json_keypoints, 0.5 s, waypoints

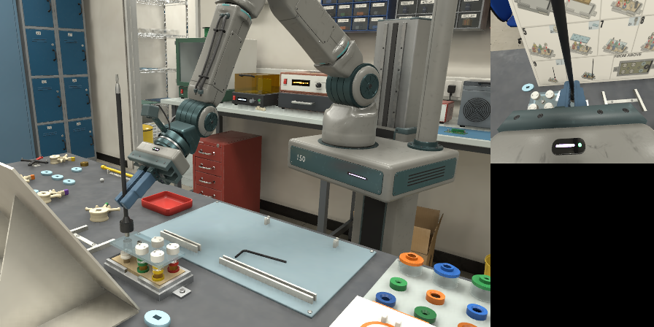R 711 53 127, 79 23 -57, 29 -96 1, 7. Camera 922 724 385, -56 -79 -27, -82 57 2
{"arm": {"points": [616.4, 25.0, 195.3, 707.0, 65.4, 126.4, 714.6, 40.0, 126.6]}}

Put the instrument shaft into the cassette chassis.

{"arm": {"points": [616.2, 24.6, 183.9, 707.8, 61.8, 115.1, 713.5, 42.6, 115.2]}}
